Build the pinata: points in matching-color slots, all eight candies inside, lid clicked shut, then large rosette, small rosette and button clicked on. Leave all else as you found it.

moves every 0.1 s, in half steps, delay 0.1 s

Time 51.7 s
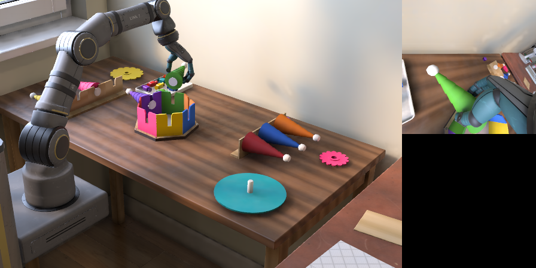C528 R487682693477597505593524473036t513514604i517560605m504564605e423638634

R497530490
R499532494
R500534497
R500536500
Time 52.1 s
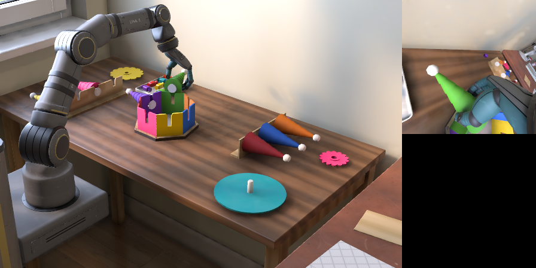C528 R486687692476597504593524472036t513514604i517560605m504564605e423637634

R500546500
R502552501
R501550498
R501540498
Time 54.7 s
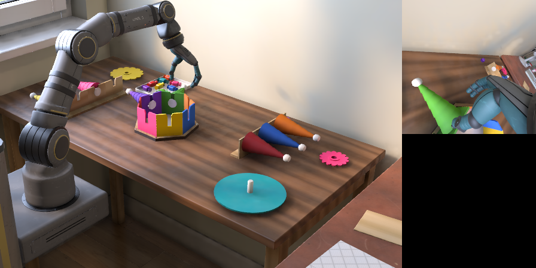C528 R492681686478597502595522480056t512505605i518573605m504573605e424636632

R597496370500444487500
R601502365501440488500
R601502365503440487500
R600502363503440487500
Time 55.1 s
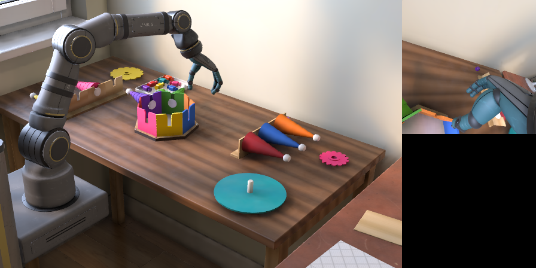C528 R508680666484599496598516511056t512505605i518573605m504573605e424630619

R601502361505440486500
R601502361505440486500
R603504362507440488500
R601502365509440489500
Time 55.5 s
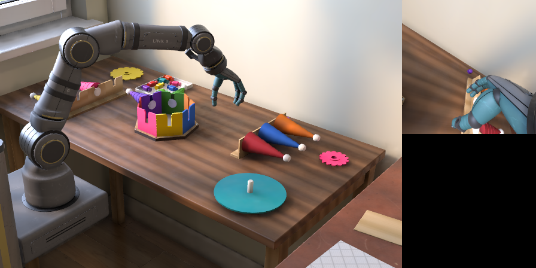C528 R524681643492600495590509543056t512505605i518573605m504573605e429629610

R597504370507442490500
R587508383507448490500
R567514410506460492500
R543518440506472495500
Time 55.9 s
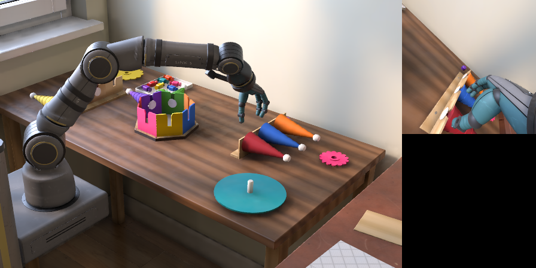C528 R540682623498600498572503569056t512505605i518573605m504573605e443635603

R522516469
R510512487501494498500
hold
hold
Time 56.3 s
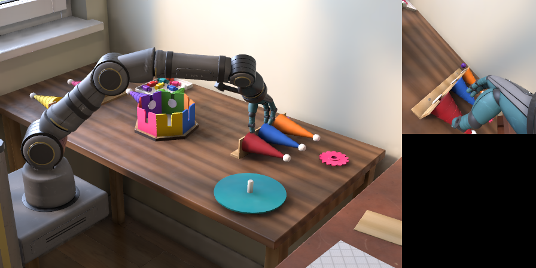C528 R544684617500600500566500575056t512505605i518573605m504573605e451641598

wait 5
R499500502
hold
hold
hold
R498514499
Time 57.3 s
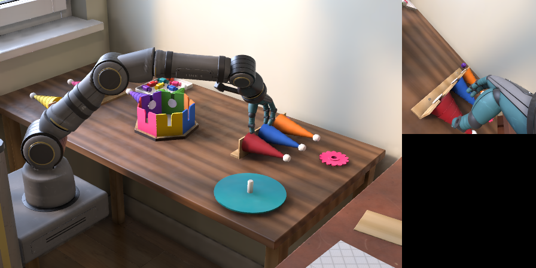C528 R544685617500600500566500575056t512505605i518573605m504573605e450641598

R498532499
R497558498
R498572499t500503500i500497500m500497500
R498572499t500505500i500495500m500495500
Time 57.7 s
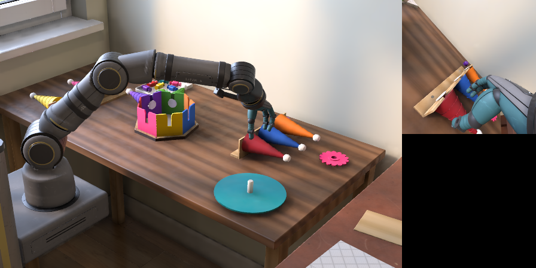C528 R543689617500600500566500575056t512505605i518573605m504573605e450640598

R498560499i500495500
R498538499t500504500i500495500m500495500
R500518500t500504500i500495500m500495500
Rt500504500i500495500m500495500
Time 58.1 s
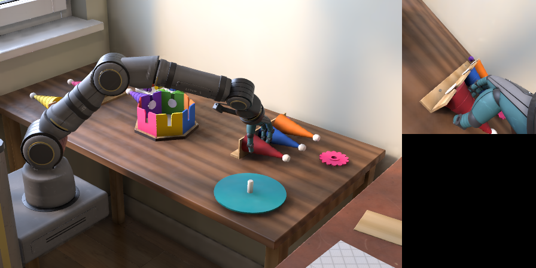C528 R543699617500600500566500575046t513509605i517568605m504568605e451641598

Rt500504500i500501500m500495500
Rt501500500i500501500m500495500
Rt500499500m500498500
Rt500507499i500494499m500498499
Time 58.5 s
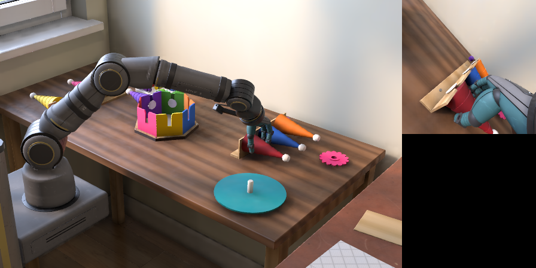C528 R543700617500600500566500575041t513511605i517567605m504563606e451641598

Rt501516497i500489498m500496498
Rt502522496i500486498m500493498
Rt502520496
Rt502520496i500486498m500492498
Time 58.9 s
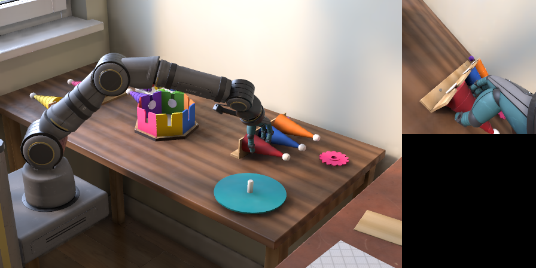C528 R543700617500600500566500575036t513514604i518564605m504562605e451641598

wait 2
R500484500
R500466500
R500432500
R497408500
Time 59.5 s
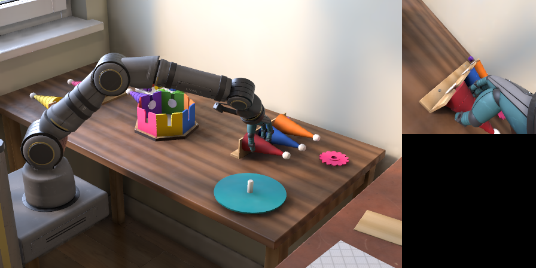C528 R543699617500600500566500575036t513514604i518564605m504561605e451641598

R489392504500508500500
R476398512499516502500t502519495i499487497m500492499
R456432524496534505500t501510497i499493498m500494499
R439458534495548506500t498490504i500505502m500502502
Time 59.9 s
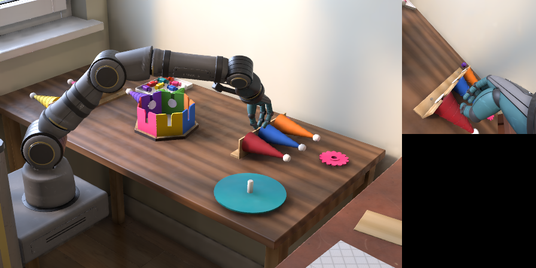C528 R542683617500600500568500573007t514533601i518551603m504554603e448638598

R445482529495542506500t498491505i501503503m500499502
R467492517t498493504
Rt500501501i500498501m500496501
Rt500505500i500495500m500495500
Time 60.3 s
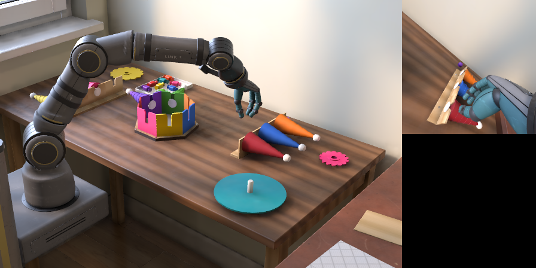C528 R533678622497600498583504556013t513527604i518552605m504552605e437631602

R500500500t500505500i500495500m500495500
Rt500504500i500494500m500495500
Rt500504500i500494500m500495500
R503500500t500496500i500501500m500504500
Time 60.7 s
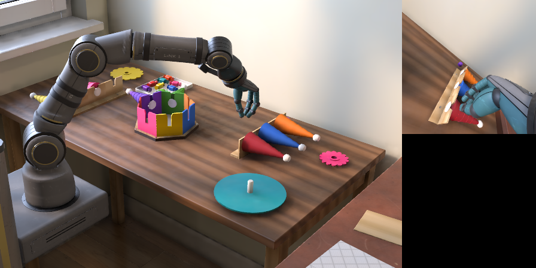C528 R533678622496600497583505556002t513532604i518547606m504547605e437631602

R510502497501494498500t500490500i500511500m500511500
R519508492502486497500t500484500i500518501m500516500
R536518482504474495500t500482500i500519500m500518500
R549526475504464495500t500481500i500518499m500515500
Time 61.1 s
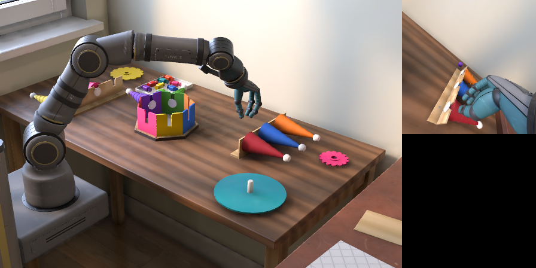C528 R534678621497600498581504558017t513525605i518554606m504555605e438632602

R551532473504462495500t500486500i500513499m500514500
R541530479504470498500m500508500
R524524488504482498500
R512516494
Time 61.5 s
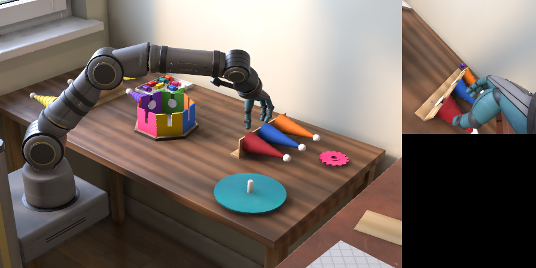C528 R542683618499600499569501573053t513506605i518572605m504572606e448639599

R503508500501496498500
hold
hold
hold
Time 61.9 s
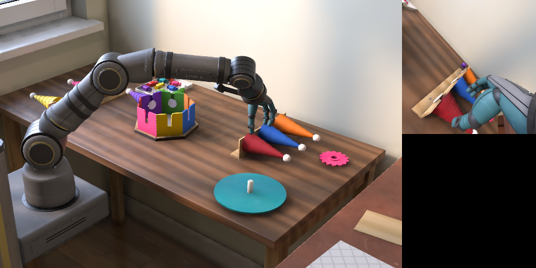C528 R543685617500600500566500575056t513505605i518573605m504573605e450640598

hold
R500514500
R500532500
R500558500
R500574500t500503500i500498500m500497500
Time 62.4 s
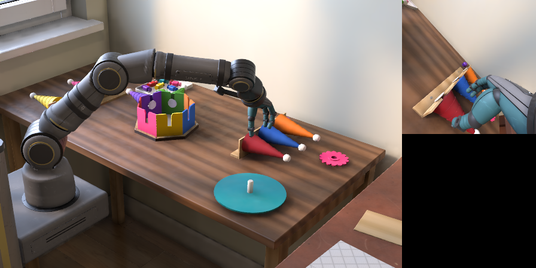C528 R543688617500600500566500575056t513505605i518573605m504573605e450640598

R501572498t500505500i500495500m500495500
R500560500497500500500m500495500
R500538500t500504500i500495500m500495500
Rt500504500i500495500m500495500
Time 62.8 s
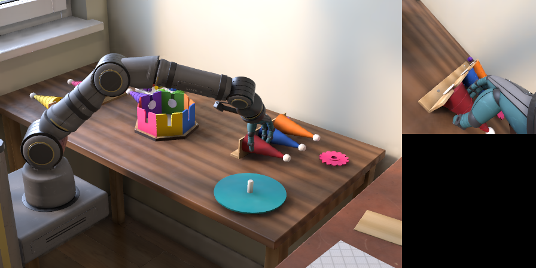C528 R543699617500600500566500575047t513509605i518569605m504568606e451641597

R500506500500500500500t500504500i500495500m500495500
Rt500504500i500495500m500495500
R500498500t499500500i499500500m500494500
Rt500499500m500494500
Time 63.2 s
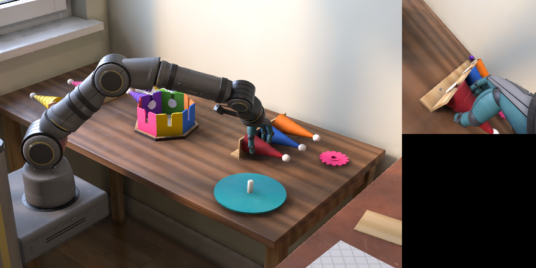C528 R543700617500600500566500575040t513512605i518565606m504563606e451641598

Rt500504499i500496499m500499499
Rt501514498i500490498m500496498
Rt502523495i500485497m500493497
Rt502525494i500484496m500491497
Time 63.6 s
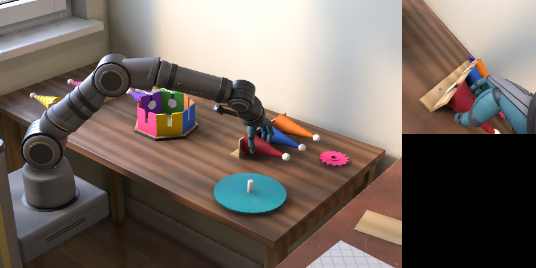C528 R543700617500600500566500575037t513513604i517564605m504561605e451641598

Ri500483496m500490497
Rt502524494
Rt502515496i499487497m500493499
Rm500496500
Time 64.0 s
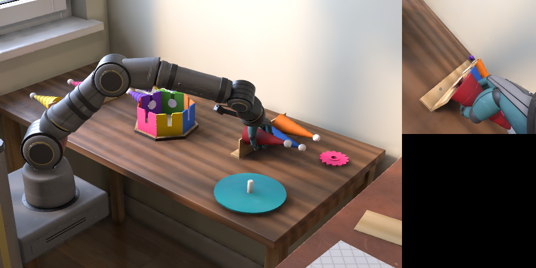C528 R543700617500600500566500575010t513530601i518553603m504552602e451641597

Rt501510497i500489497m500496500
Rt501512496i500488497m500497500
R499492502t501513496m500497500
R499478502
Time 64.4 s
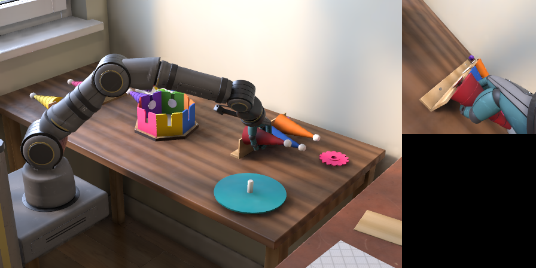C528 R543700617500600500566500575008t513529602i517552603m504547602e451641597

R499454502
R499426502
R495398504501504498500t502516494
R484380511501510498500
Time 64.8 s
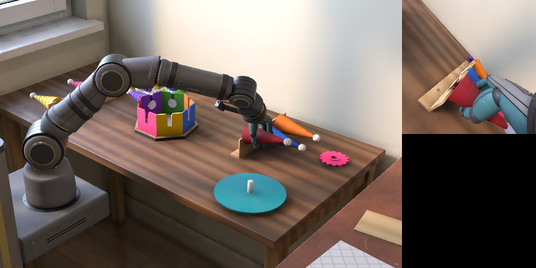C528 R544698616499600499566502575011t512527603i517554604m504546603e451641598

R493496500500500500500
R493492500500500500500t505526491i500476493m501486493
Rt504518493i500486495m501488495
Rt502508497i500493498m500495499
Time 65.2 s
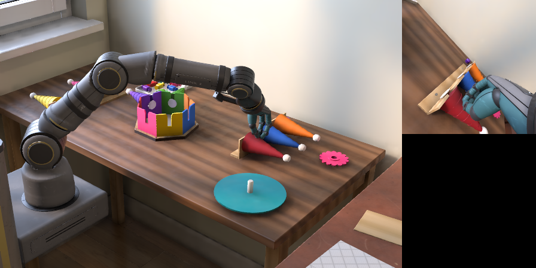C528 R543692616498600499567502574000t513538599i517545602m504546602e450640598

R498500499
Rt502508497i500492497m500497500
Ri499491497m500497499
Rt500492505i500503503m500501503
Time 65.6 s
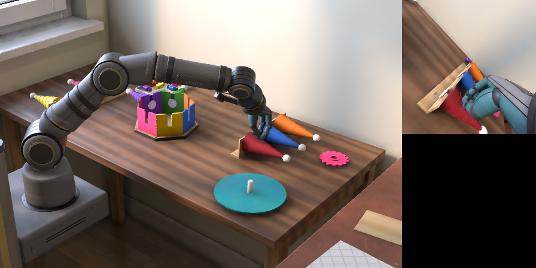C528 R543692616498600499568503574000t513539600i518544603m504544603e450641598

Rt500494505i500502503m500499503
Rt500496503i501501502m500498502
Rt500499501m500502500
R500494503501500498500t500492500i501511500m500511499
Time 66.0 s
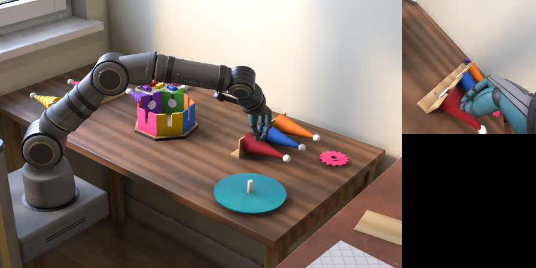C528 R543692616498600499568502574000t512533604i518544605m503542606e450641598

R500482503501498498500t501487500i500519500m500513500
R501470506501496496500t501483500i500524499m500514500
R502460504501496496500t500482500i499520499m500514500
R500466503t500483500i500514500m500516500
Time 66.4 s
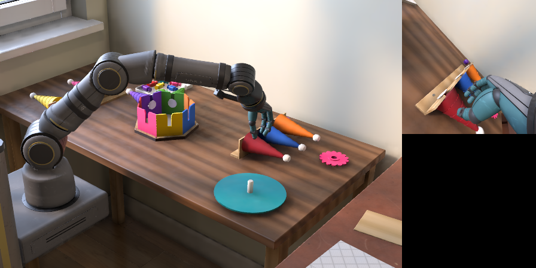C528 R543689616499600499567501574029t513519604i518564605m503557605e450640598

R500474503501498498500i500507501m500515500
hold
hold
Rm500501500
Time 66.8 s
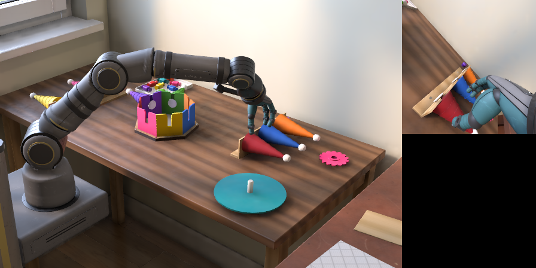C528 R543685617500600500566500575056t513506604i518574605m503573605e450640598

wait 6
R500514500
R500530500
R500556500
R502570501t500504500i500498500m500497500
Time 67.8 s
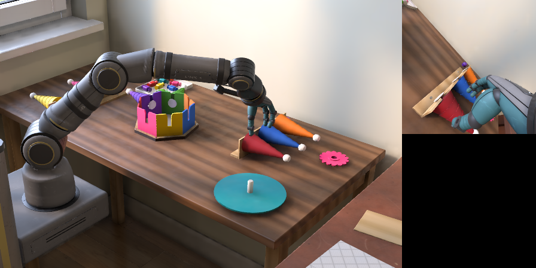C528 R543686617500600500566500575056t513505604i518574605m503574605e450640598

R502570501t500506500i500496500m500495500
R502558501i500496500m500495500
R500536500t500505500i500495500m500495500
Rt500505500i500495500m500495500
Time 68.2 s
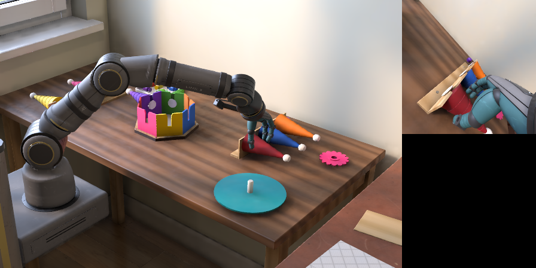C528 R543698617500600500566500575048t513509604i518571605m503569605e451641597

Ri500495500m500495500
Rt500504500i500495500m500495500
Rt500499500i500500499m500495500
Rt500501500i500499500m500499500
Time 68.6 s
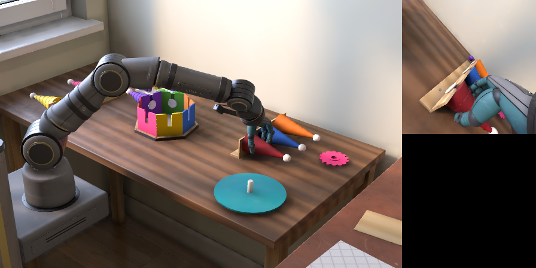C528 R543700617500600500566500575040t513513604i518566606m503564605e451641597

Rt500509499i500495499m500499499
Rt501518497i500489499m500497499
Rt501522495i500487497m500494498
Rt502519496
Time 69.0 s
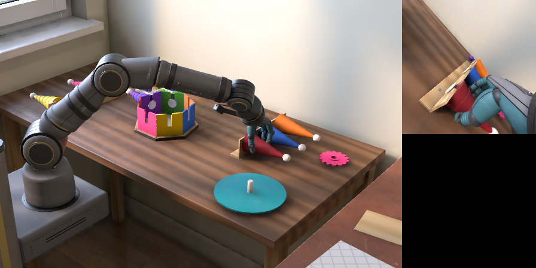C528 R543700617500600500566500575038t513513604i518565605m503563605e451641597

Rt502520495i499485497m500491498
hold
Rm500492499
hold
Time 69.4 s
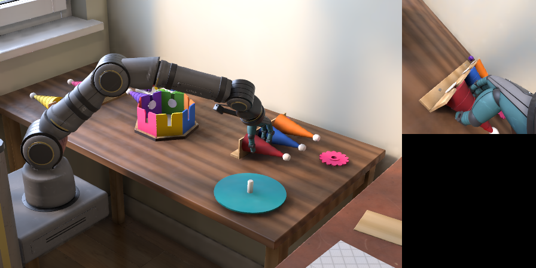C528 R543700617500600500566500575035t513515604i517564605m503562605e451641597

hold
hold
R499488502
R499472502
R499452502
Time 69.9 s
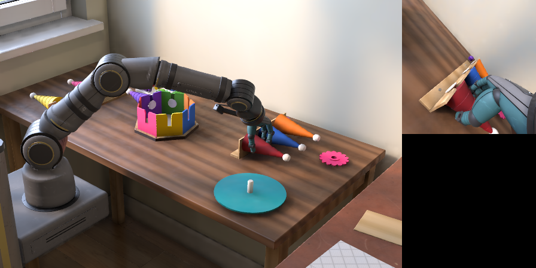C528 R543700617500600500566500575035t513515604i517564605m503562605e451641597

R499436502
R498416503500504500500
R491402506499508502500
R472412517498522503500
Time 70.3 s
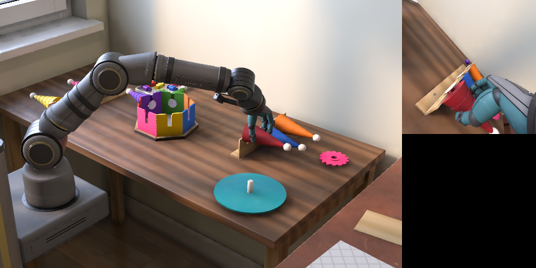C528 R543692617500600500566500575035t513515604i517564605m503562605e450640597

R451436525496536505500
R427464540495554506500
R409482546494568508500
R400494552494576511500
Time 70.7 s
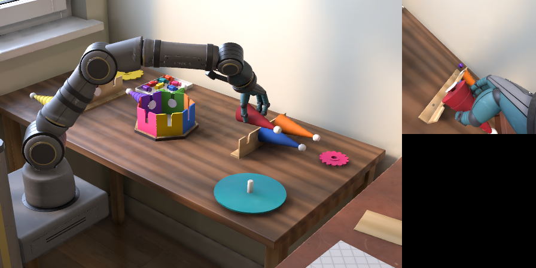C528 R538679619499600498575502566035t513515604i517564605m503562606e441633601

R396498554496578512500
R396498554497578513500
R397498555497578513500
R399498553497580513500
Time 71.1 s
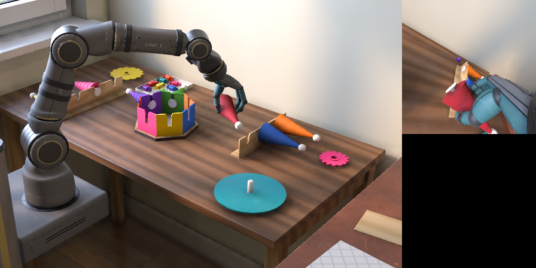C528 R520678629491600498596509525035t513515604i517564605m503562606e423625604

R399500553499580514500
R397500552500580513500
R395498551502580514500
R395498551503580512500
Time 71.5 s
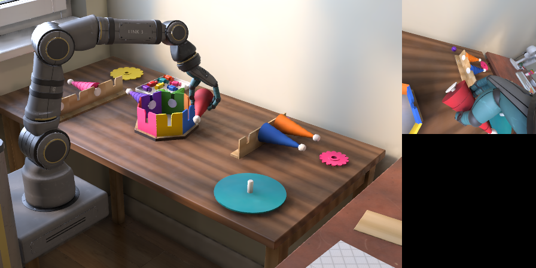C528 R503678638484599504597516481035t513515604i517564605m503562606e415623602

R395498551505580514500
R394500553506580512500
R394500553507580513500t500520496m501493498
R393500551509580512500
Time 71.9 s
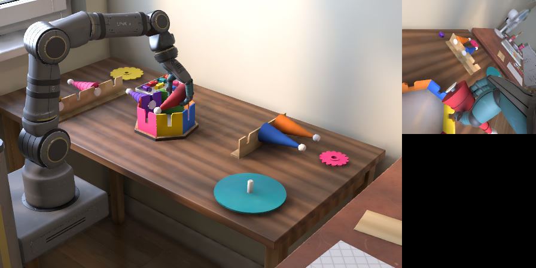C528 R486678646482597514578523442035t513515604i517564605m503562606e412623602

R393500551510580510500
R391500553510580510500
R391500553511580509500
R395502551510576507500
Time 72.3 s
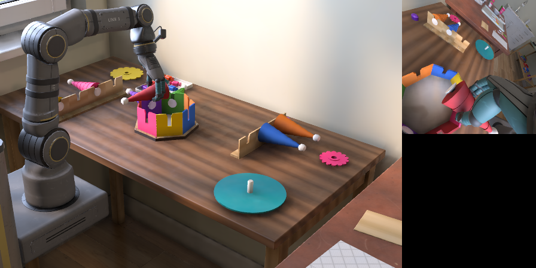C528 R469678655487595527544530415035t512515604i517564605m504562606e410623603

R401504547511572506500
R420510539509558504500
R441516528508544503500t503521495i500487498m500493497
R467518517
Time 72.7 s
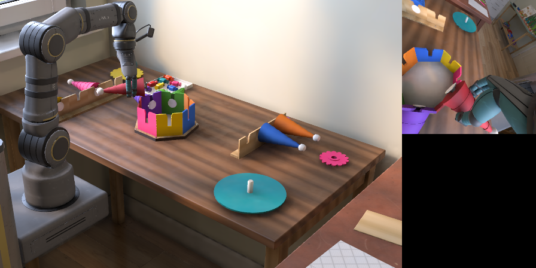C528 R455678662497594535511535407035t512515604i517564605m504562606e409623603

R484514508
R495508504500504503500
hold
hold
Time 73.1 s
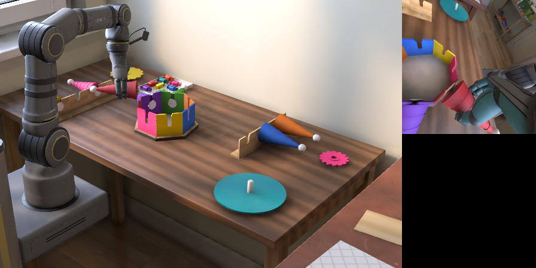C528 R449680665502593538497538407035t513515604i518564605m503562605e409623604

hold
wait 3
R504500498
hold
hold
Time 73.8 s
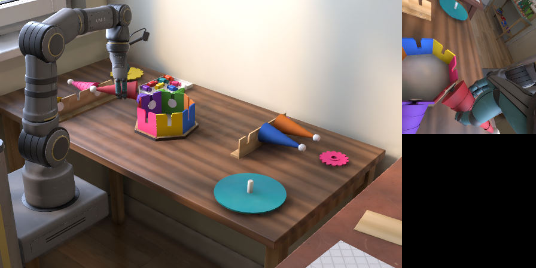C528 R449681665501593538496538407035t513515604i518564605m503562605e409623604

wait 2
R503508500500498497500
R504516498
R505524496
R507526498500500497500
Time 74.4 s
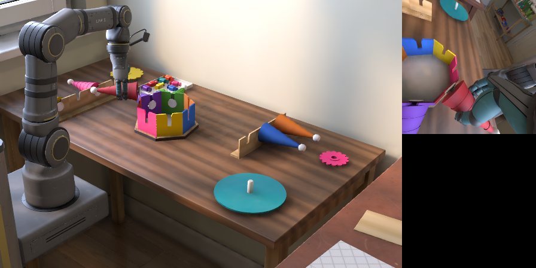C528 R449682665502593537497537407035t513515604i518564605m503562605e409623604

R507530498
R504530501
R503534500
R503536500
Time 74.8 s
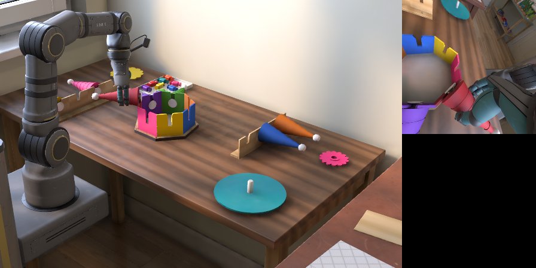C528 R450686665503593537497537407035t513515604i518564605m503562605e409623604

R501546498
R501552498
R500550500
R500540500
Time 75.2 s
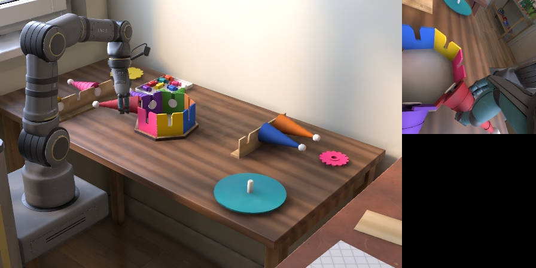C528 R450693665503593537497537407035t513515604i518564605m503562605e410623605

hold
hold
R503502500
hold
